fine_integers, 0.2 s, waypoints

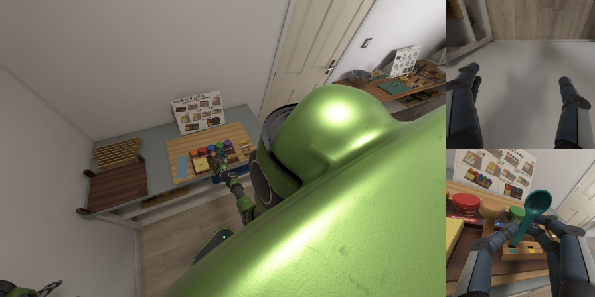R 498 -435 117, 73 -66 -16, -53 -71 47, 16, tips 0 -11 144, 12 29 147, -12 15 151. L 407 530 243, 11 8 -99, -86 50 -6, 126, tips 0 75 145, 12 -74 147, -12 -74 147. Base. Head -45 55. Camera 84 -50 1030, 40 -40 -82, -70 -71 0
49807,-43452,11706,19418,-2321,13563,1602,0,-1103,14439,1152,2904,14672,-1152,1515,15097,40712,52992,24258,-15037,25994,197,12610,0,7518,14543,1152,-7408,14653,-1151,-7408,14653,0,0,0,-7800,9639

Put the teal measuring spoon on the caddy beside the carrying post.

49858,-43463,11105,19389,-2397,13495,139,0,-746,14303,1151,2874,14670,-1152,836,14908,40709,53020,24240,-15068,25891,185,12610,0,7520,14542,1151,-7410,14652,-1152,-7410,14652,-5,11,0,-7798,9639
